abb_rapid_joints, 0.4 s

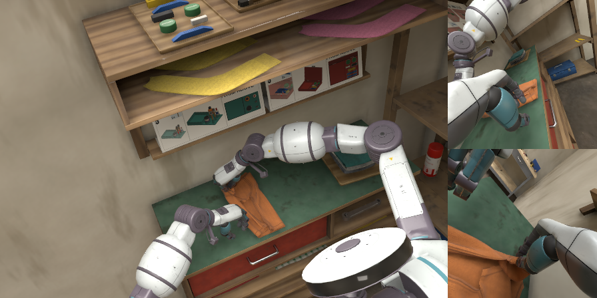R joints 145 27 -114 83 -62 35 136, 897 24 924, 36 -2 -93, 13 99 3, 0, tips 21 46 153, 31 62 155, 4 58 153. L joints 107 54 -63 114 99 -59 -20, 684 86 918, 6 -18 -98, -26 95 -18, 28, tips 21 -34 153, 30 -82 154, 6 -82 154. Torso joints 285. Base. Camera -249 397 2185, 71 -24 -66, -43 -89 -14
T_ROB_R: MoveAbsJ [144.7,27.1,-114.2,83.1,-62.2,34.9,135.7], vmax, fine, tool0;
T_ROB_R: g_MoveTo 0.0;
T_ROB_R: Set_thumb [21.3,45.7,153.5];
T_ROB_R: Set_index [30.6,62.0,154.8];
T_ROB_R: Set_middle [4.0,58.0,153.3];
T_ROB_L: MoveAbsJ [106.9,53.6,-63.2,113.6,98.8,-59.2,-20.3], vmax, fine, tool0;
T_ROB_L: g_MoveTo 27.9;
T_ROB_L: Set_thumb [21.4,-33.8,153.0];
T_ROB_L: Set_index [29.7,-81.9,154.2];
T_ROB_L: Set_middle [5.9,-82.2,154.2];
Set_torso [285.3];
Set_base [0.0,0.0,0.0];

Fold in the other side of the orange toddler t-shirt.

T_ROB_R: MoveAbsJ [144.3,23.8,-114.3,80.7,-62.3,37.5,134.1], vmax, fine, tool0;
T_ROB_R: g_MoveTo 0.4;
T_ROB_R: Set_thumb [26.3,81.8,137.2];
T_ROB_R: Set_index [27.9,37.5,142.9];
T_ROB_R: Set_middle [6.7,49.1,148.0];
T_ROB_L: g_MoveTo 27.8;
T_ROB_L: Set_thumb [21.5,-33.5,153.0];
T_ROB_L: Set_index [29.8,-81.8,154.2];
T_ROB_L: Set_middle [5.8,-82.1,154.2];
Set_base [0.1,0.0,0.0];
